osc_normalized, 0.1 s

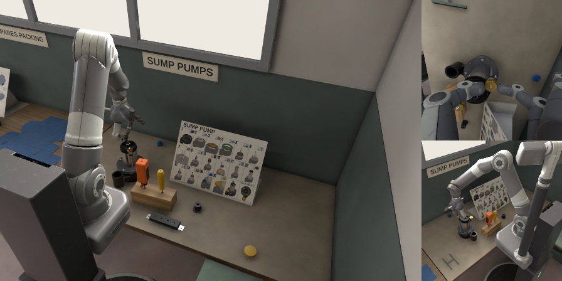R 530 200 198, 0 -1 -100, 99 10 0, 23, tips 0 -25 158, 30 122 159, 0 22 160, -30 122 159. Base. Camera -397 -571 1029, 76 28 -59, 37 -93 4

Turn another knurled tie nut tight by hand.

[-0.001, 0.005, -0.003, -0.008, 0.009, 0.327, 0.70, 0.000, 0.007, -0.001, 0.000, 0.000, 0.000, 0.000, 0.000, 0.000, 0.000, 0.000, 0.000, 0.000, 0.000, 0.000]
